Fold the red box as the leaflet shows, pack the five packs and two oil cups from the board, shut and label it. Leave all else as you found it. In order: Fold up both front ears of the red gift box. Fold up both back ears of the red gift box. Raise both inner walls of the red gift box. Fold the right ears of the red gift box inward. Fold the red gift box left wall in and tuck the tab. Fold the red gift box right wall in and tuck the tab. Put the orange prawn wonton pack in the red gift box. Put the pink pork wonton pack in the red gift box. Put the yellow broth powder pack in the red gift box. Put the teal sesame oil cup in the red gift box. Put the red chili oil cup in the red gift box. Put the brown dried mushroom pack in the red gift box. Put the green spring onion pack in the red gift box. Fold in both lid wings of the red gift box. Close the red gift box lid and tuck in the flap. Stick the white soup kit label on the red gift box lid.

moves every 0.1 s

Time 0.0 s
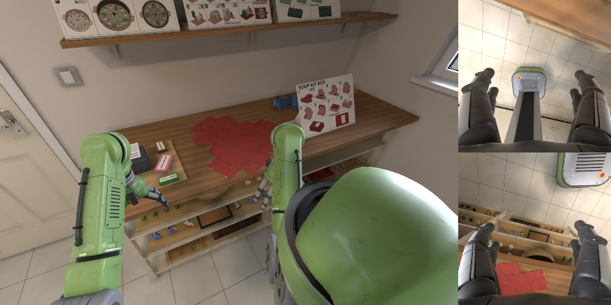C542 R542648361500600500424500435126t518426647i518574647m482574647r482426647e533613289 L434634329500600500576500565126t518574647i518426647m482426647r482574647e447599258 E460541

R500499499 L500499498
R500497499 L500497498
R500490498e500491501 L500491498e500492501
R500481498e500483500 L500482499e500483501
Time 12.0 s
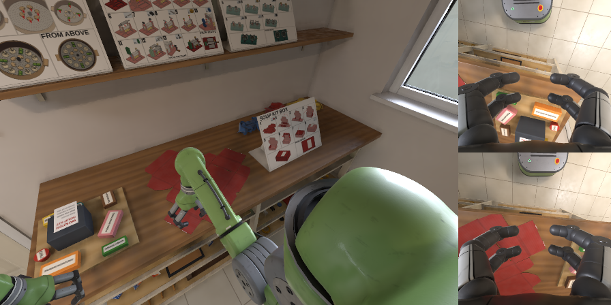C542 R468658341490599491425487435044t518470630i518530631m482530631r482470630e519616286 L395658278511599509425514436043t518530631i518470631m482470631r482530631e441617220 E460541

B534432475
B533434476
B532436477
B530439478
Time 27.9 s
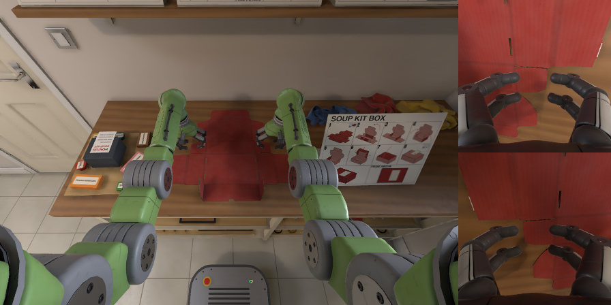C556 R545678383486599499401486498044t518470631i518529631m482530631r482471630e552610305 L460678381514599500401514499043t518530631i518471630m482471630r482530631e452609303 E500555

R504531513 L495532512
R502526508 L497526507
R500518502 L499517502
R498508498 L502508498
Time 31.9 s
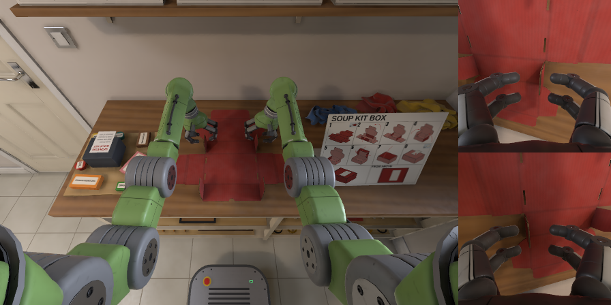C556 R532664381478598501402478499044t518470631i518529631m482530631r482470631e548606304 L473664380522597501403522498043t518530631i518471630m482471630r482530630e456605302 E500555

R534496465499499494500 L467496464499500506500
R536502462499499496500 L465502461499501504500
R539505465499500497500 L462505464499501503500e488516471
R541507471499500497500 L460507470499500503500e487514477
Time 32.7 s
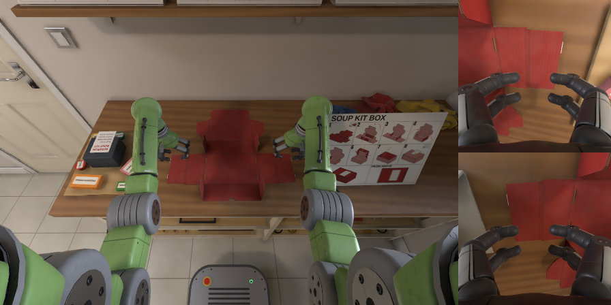C556 R560668362485599500401485498044t518470631i518529631m482530631r482470631e557615286 L446668360514599500401514498043t518530631i518471630m482471630r482530630e447615283 E500555

R505501496500500499500 L495501496
hold
hold
R506514495 L494514494
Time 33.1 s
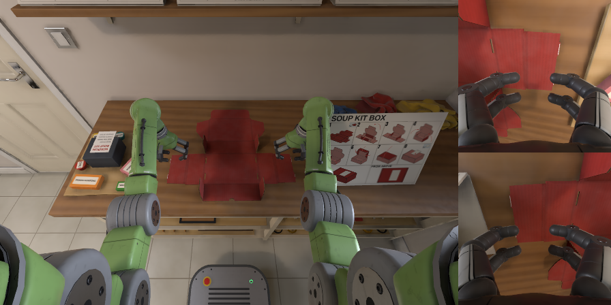C555 R560668361486599500401486498044t518470631i518529631m482530631r482470631e558616286 L446668359514599500401514498043t518530631i518471630m482471630r482530630e447615283 E500555

R513530490 L487530490
R517541487 L484541487
R517539488 L485539488
R511531492 L490532491
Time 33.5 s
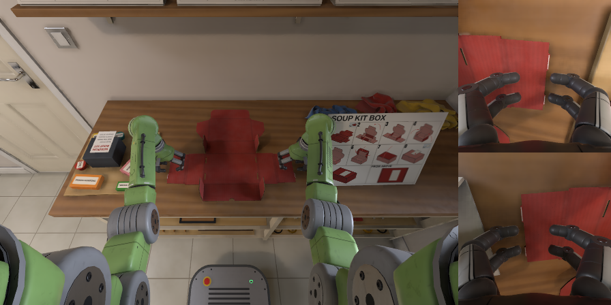C556 R567684357486599499401486498044t518470631i518529631m482530631r482470631e559622282 L440684355514599500401514498043t518530631i518471630m482471630r482530630e445622279 E500555

R504521496 L497521495
R498509499 L502509499
R495502499 L505502499
R492502499 L508502499
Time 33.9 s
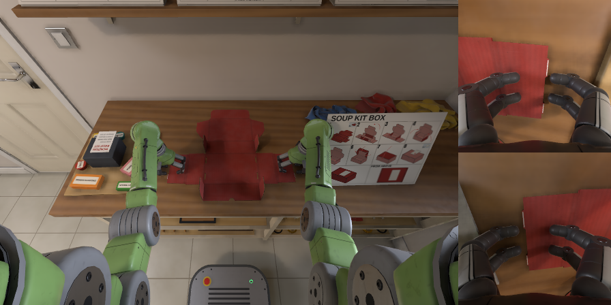C555 R567687357486599500401486498043t518470630i518529631m482530631r482470630e559624282 L440687355513599500401513498043t518529630i518471630m482471630r482530630e445624279 E500555

R490502499 L509502499r500500501
R489502499 L510502499
R490502499r500500501 L510502499r500499501
Re498505499 L508502499e502500500
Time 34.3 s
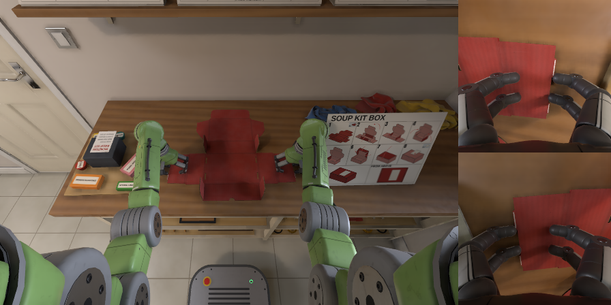C555 R564687358487599500401487498048t518466631i518529631m482530631r482469631e558624282 L443687355513599500401513498047t518534631i518471630m482471630r482531631e447624279 E500555

Rt500505500r500501500e499504500 Lt500497500i500503499m500503499r500497499e501502500
Rt500507500 Lt500494500i500506499m500506499r500493498
R496502499
R495501498t500508500 L505501499t500494499i500503499m500503499
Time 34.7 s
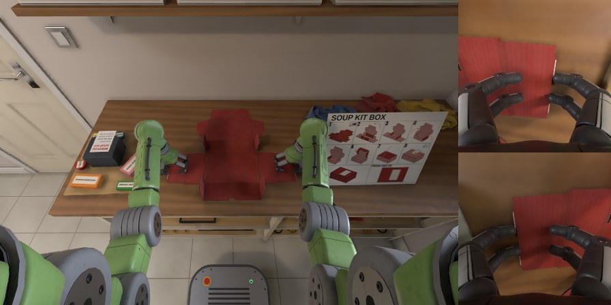C555 R564686358487599500401487498048t518465631i518529631m482530631r482469631e558624282 L443686355513599500401513498042t518534631i518476629m482476629r482531630e447624279 E500555

R495499498t500509499r500503499 L505498499
R495495499t500511498 L506494499
R495490499 L506489499i500499500m500499500r500495498
R493486499t500513497r500504499 L507486499t500495499i500498501m500498501r500495499
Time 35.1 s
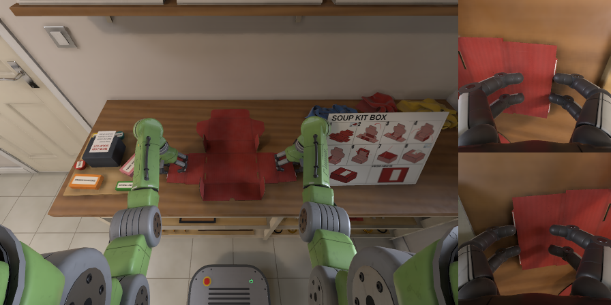C556 R564684357487599499401487498048t518465633i518529631m482530631r482469631e558624281 L443684354513599500401513498043t518535631i518476629m482476629r482531631e447623277 E500555

R492485498t500514496 L508485499
R490486499r500504499 L509486499i500499500m500499500r500494498
R489487499t500515495r500501500 L510487499t500492498i500501499m500501499r500492497
R489490499t500516494r500499500 L510490499i500502499m500502499
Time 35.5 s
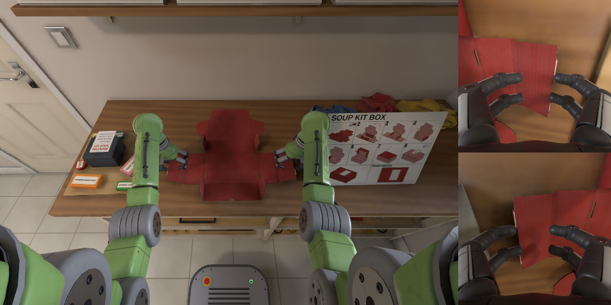C555 R562678357487599500401487498048t518466632i518529631m482530631r482472630e557622281 L444678355513599500401513498045t518536631i518475629m482475629r482532631e447621278 E500555

R490494499t500516494r500498500 L510493500
Rt500516495
Rt500514496
R493504499 Lt500493500i500499501m500499501r500495499
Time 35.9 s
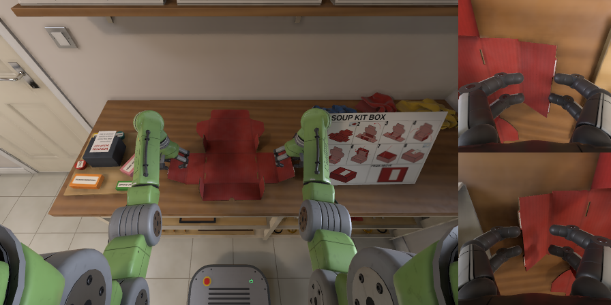C555 R561675357488599500401488497040t518473627i518529631m482530631r482470630e557621282 L446676355512599500401512498043t518535630i518476629m482476629r482531630e447620279 E500555

Rt500511499 Lt500494500i500498501m500498501
Rt500509501 Lr500496499
R492504499t500507502 L506501499t500495500i500498501m500498501
R489501499t500506503 L510498499t500494500i500499500m500499500
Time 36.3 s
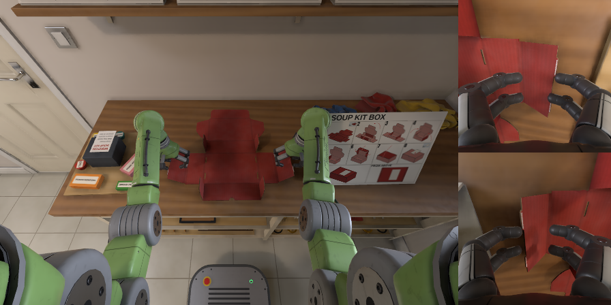C555 R561675358487599500401487498038t518475627i518529631m482530631r482470630e557620282 L446676355513599500401513498047t518538632i518474630m482474630r482529630e447620279 E500555

R484497499t500505503 L514493500i500496501m500496501r500500501
R478493499t500504504 L519489500t500489499
R477493499500501503500t500504504 L521490500500500497500t500487498
R484499499t500502505 L516496500t500485498r500501500
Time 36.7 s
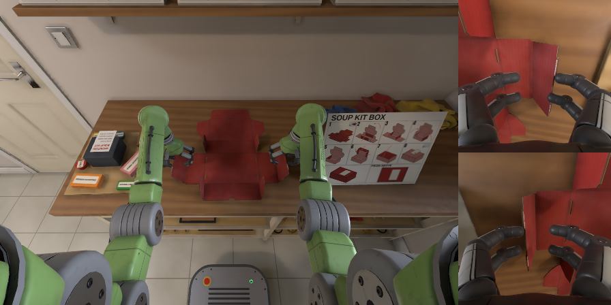C555 R555670358486599500401486498035t519479627i518529631m482530631r482470630e556618283 L452670356513599500401513499047t519534630i518471631m482471631r482529631e450618280 E500555

R493504499500500502500t499498506 Lt500486498
Rt499495506 L506505500500499498500t500489500
Rt499493507 Lt500495502
Rt500492507 Lt500499504
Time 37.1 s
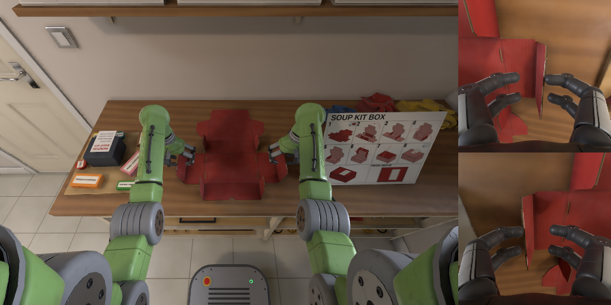C555 R554670358486599500401486497037t518476629i518529631m482530631r482470630e555618283 L452670356514599500401514498034t519521626i518471631m482471631r482530631e449617280 E500555

Rt500492507 Lt500503505
Rt500493506 Lt500505506
R499501501500500500500t500495505 L499501501500500500500t500507507
Lt500507507
